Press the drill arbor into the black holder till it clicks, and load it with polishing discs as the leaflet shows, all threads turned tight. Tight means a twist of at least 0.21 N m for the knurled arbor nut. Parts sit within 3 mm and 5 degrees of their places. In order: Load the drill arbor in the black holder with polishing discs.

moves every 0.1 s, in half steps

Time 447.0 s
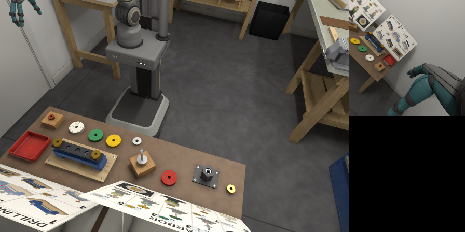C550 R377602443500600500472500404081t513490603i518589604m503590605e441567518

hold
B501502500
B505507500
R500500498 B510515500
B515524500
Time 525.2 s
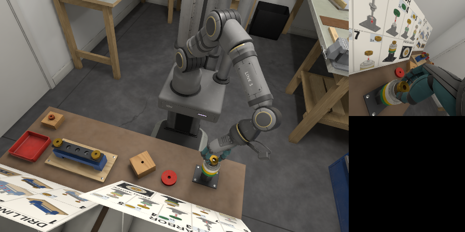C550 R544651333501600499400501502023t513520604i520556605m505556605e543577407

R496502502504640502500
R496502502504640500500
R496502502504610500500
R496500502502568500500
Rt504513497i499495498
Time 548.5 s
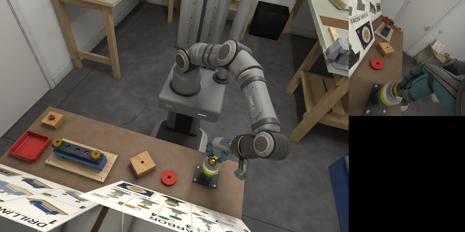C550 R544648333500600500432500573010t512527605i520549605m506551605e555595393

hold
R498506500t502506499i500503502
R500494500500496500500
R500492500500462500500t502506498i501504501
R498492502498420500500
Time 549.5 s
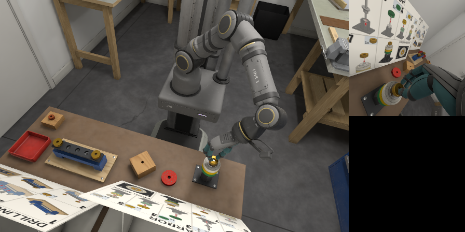C550 R544647333500600500401500488009t513529604i520551605m506551605e553578412

R500500502498362500500
R498500504498364498500
R498500504500366498500
R498500504500378498500
R498500502498392498500
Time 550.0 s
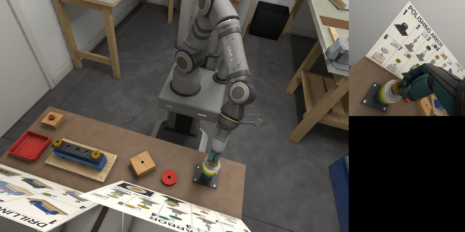C550 R544647334500600501454501411009t513529604i520551605m506550605e536568427

R498498500498406498500
R496498500498414500500
R494498497498420500500
R494498497498424500500
R494498497498424500500
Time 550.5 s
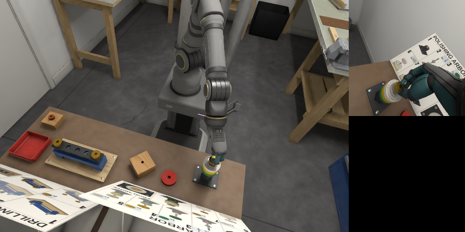C550 R544647334500600500515501401009t513529604i520551605m506550605e530567429

R498498498500414500500
R500498498498402498500
R500498496498386498500
R500498496498374498500
R498498496498366498500e510540398
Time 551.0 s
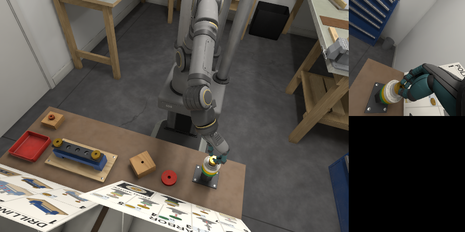C550 R544647333499600500576501435009t513529604i520551605m506550605e531569419

R498500498500364498500
R498500500500362498500
R498502500502362500500
R498502500502362500500
R498502500502364500500
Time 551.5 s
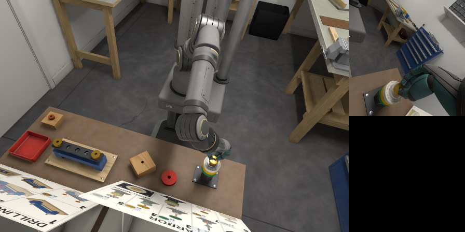C550 R544647333500600499596500528009t513529604i520551605m506550605e531581398

R498500500500364500500
R498500500500366500500e526580437
R500504500500392500500
R500512500502434500500
R500518502
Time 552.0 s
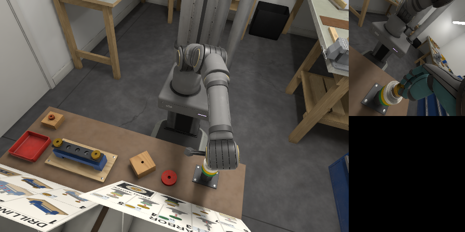C550 R544648333501600499542500591009t513529604i520551605m506550605e535596386

R498522502
R498522502500526502500
R498522500500570500500
R498522500502610500500
R498522498502632498500i500501501
